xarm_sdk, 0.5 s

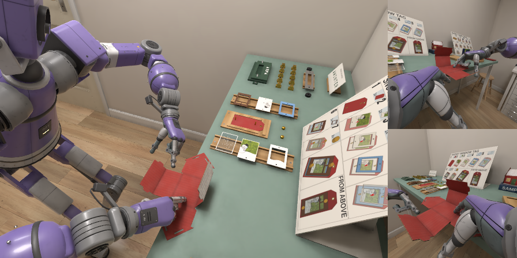R 525 -75 4, -14 57 -81, 89 43 15, 69, tips 15 -12 123, 15 100 125, 6 43 75, -10 40 66. L 439 79 -12, -15 -71 -69, -90 39 -21, 72, tips 15 12 123, 15 -106 124, 6 -44 74, -10 -40 66. Base. Camera 713 -340 581, -26 68 -69, 93 36 0
right.set_servo_cartesian([525.3, -74.7, 4.1, 169.6, -34.5, 121.9])
right.set_gripper_position(608)
right.move_thumb(14.7, -11.8, 123.1)
right.move_index(15.3, 100.4, 124.9)
right.move_middle(6.1, 43.3, 74.7)
right.move_ring(-10.2, 40.1, 66.4)
left.set_servo_cartesian([438.8, 78.8, -11.7, -163.3, -43.6, -125.1])
left.set_gripper_position(635)
left.move_thumb(14.8, 12.0, 122.7)
left.move_index(15.3, -105.7, 123.7)
left.move_middle(5.9, -43.7, 74.1)
left.move_ring(-10.3, -40.0, 65.8)
base.move(0.0, 0.0, 0.0)

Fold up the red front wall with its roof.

right.set_servo_cartesian([523.7, -76.1, -2.5, 171.5, -34.5, 120.7])
right.set_gripper_position(477)
right.move_thumb(15.2, -11.4, 123.2)
right.move_index(12.3, 90.7, 126.9)
right.move_middle(6.1, 43.3, 74.6)
right.move_ring(-10.2, 40.1, 66.3)
left.set_servo_cartesian([436.7, 48.5, -16.1, -163.4, -43.6, -125.0])
left.set_gripper_position(634)
left.move_thumb(14.8, 12.1, 122.7)
left.move_index(15.2, -105.5, 123.6)
left.move_middle(5.9, -43.7, 74.0)
left.move_ring(-10.4, -40.0, 65.7)
base.move(0.0, -0.2, 0.0)
